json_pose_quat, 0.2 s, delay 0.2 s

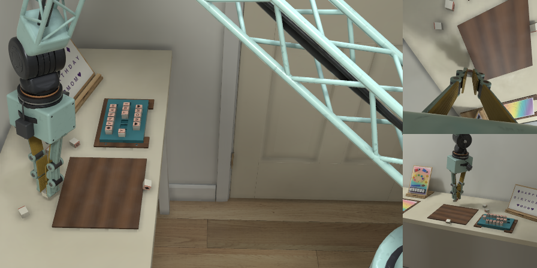R 769 -390 67, 9 15 -98, -86 50 0, 17. Base. Camera 406 424 1035, 1 -71 -70, -100 -2 1
{"arm": {"position": [0.769, -0.390, 0.067], "rotation": [0.076, -0.497, 0.863, 0.041], "gripper": 0.017}, "base": [0.000, 0.000, 0.000]}

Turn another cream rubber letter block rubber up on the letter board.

{"arm": {"position": [0.725, -0.370, 0.079], "rotation": [0.056, -0.380, 0.923, 0.025], "gripper": 0.009}}
